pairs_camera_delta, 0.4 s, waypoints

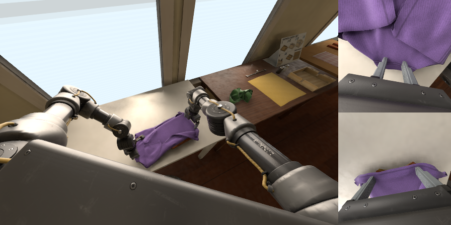R 159 67 850, 0 58 81, 51 70 -50, 110. L -222 274 757, 1 58 81, 51 70 -50, 40. Base. Head 14 54. Camera 789, 0 -58 -81

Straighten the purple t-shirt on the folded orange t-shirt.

R: position x=+1 y=+0 z=+0 rotation rx=+0.0 ry=+0.2 rz=+0.2 | L: position x=-4 y=+3 z=+1 rotation rx=-0.4 ry=-0.3 rz=+0.2 | base forward=+0 left=+0 turn_left=+0.0
